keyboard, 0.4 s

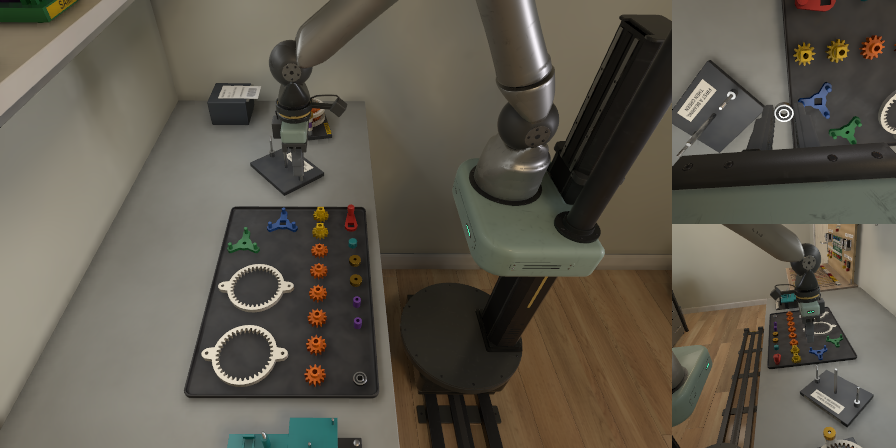R -77 540 716, 0 100 0, 0 0 -100, 21. Base. Camera 662, 0 71 71, 100 -1 0

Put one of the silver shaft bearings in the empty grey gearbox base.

> a30 r9 w92 x11
